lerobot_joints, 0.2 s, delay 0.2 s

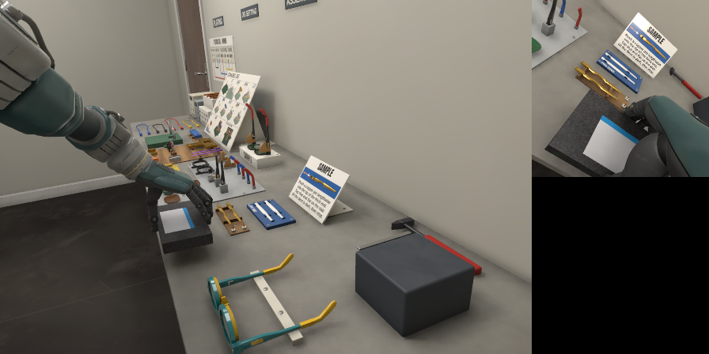R joints 20 63 -72 120 -1 -65 95, 373 -227 56, -1 0 -100, 96 -28 -1, 85, tips 16 -1 125, 21 100 126, 4 98 125, -13 98 122, -27 96 106. Torso joints 852. Base. Camera 130 -868 382, 55 76 -35, 79 -61 -7
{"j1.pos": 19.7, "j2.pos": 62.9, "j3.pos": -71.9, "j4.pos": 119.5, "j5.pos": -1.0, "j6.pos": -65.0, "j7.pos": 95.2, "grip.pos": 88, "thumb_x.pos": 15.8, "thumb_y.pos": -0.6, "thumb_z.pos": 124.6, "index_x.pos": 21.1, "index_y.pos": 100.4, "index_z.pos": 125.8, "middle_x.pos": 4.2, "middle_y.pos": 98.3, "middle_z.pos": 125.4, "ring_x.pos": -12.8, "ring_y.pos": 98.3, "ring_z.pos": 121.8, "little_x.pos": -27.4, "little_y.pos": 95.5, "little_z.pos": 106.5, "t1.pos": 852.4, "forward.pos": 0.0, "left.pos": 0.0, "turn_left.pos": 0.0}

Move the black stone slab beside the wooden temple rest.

{"j1.pos": 18.0, "j2.pos": 59.2, "j3.pos": -72.1, "j4.pos": 114.1, "j5.pos": -4.3, "j6.pos": -63.2, "j7.pos": 96.7, "grip.pos": 73, "thumb_x.pos": 16.7, "thumb_y.pos": 49.4, "thumb_z.pos": 116.5, "index_x.pos": 20.9, "index_y.pos": 79.3, "index_z.pos": 128.8, "middle_x.pos": 4.4, "middle_y.pos": 82.4, "middle_z.pos": 123.8, "ring_x.pos": -12.4, "ring_y.pos": 87.5, "ring_z.pos": 122.7, "little_x.pos": -27.3, "little_y.pos": 95.4, "little_z.pos": 106.5, "t1.pos": 852.7, "forward.pos": 0.1, "left.pos": 0.1, "turn_left.pos": 0.0}
